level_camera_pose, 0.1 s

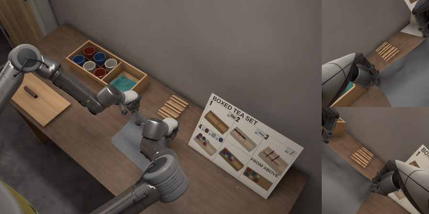R 6 1197 660, 1 100 -5, 61 3 79, 0, tips 18 45 135, 24 55 136, 6 53 136, -11 51 132. L -155 1197 799, -2 100 -2, -69 -3 -72, 0, tips 18 -45 135, 27 -56 136, 6 -54 135, -11 -52 131. Base. Camera 1300, -2 83 56, 100 2 0
R502799415501600495561503579000t500500500i500500500m500500500r500500500 L461799450498600498431497428000t500500500i500500500m500500500r500500500 B500500500

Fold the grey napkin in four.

R504803418501600496561503579000t501516494i498490496m500494497r500501499 L463803452498600498431497428000t502484494i496512495m500504498
